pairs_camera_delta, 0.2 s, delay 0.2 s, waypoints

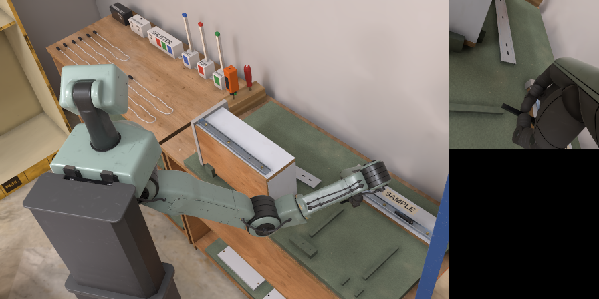R 414 163 1724, 14 73 67, -19 -65 74, 0, tips 22 43 128, 25 66 131, 8 53 78, -14 51 69. Base. Camera 2252, -13 -69 -71

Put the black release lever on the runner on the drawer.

position x=-5 y=-29 z=-31 rotation rx=-0.1 ry=-0.6 rz=-0.5 grip=+1 thumb thumb_x=+1 thumb_y=+3 thumb_z=-1 index index_x=+1 index_y=-4 index_z=-2 middle middle_x=+0 middle_y=+0 middle_z=+0 ring ring_x=+0 ring_y=+0 ring_z=+0 | base forward=+0 left=+0 turn_left=+0.0
